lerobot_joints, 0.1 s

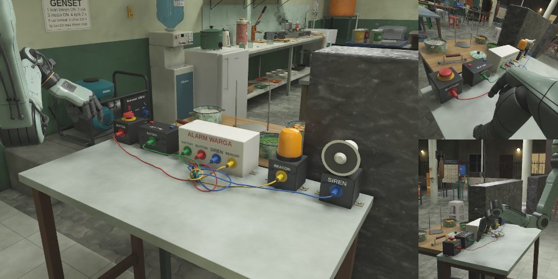R joints -55 18 97 -45 -110 106, 508 334 146, 31 16 -94, 45 -89 0, 47, tips 20 11 149, 19 102 150, 8 52 89, -13 48 80. Torso joints 702. Base. Camera -248 -730 524, 76 54 -35, 58 -82 0
{"j1.pos": -54.6, "j2.pos": 18.4, "j3.pos": 96.8, "j4.pos": -45.0, "j5.pos": -110.2, "j6.pos": 106.5, "grip.pos": 41, "thumb_x.pos": 19.8, "thumb_y.pos": 11.1, "thumb_z.pos": 148.8, "index_x.pos": 19.4, "index_y.pos": 102.0, "index_z.pos": 150.3, "middle_x.pos": 8.2, "middle_y.pos": 52.1, "middle_z.pos": 89.3, "ring_x.pos": -13.4, "ring_y.pos": 48.4, "ring_z.pos": 79.7, "t1.pos": 702.0, "forward.pos": 0.0, "left.pos": 0.0, "turn_left.pos": 0.0}

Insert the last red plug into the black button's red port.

{"done": true}
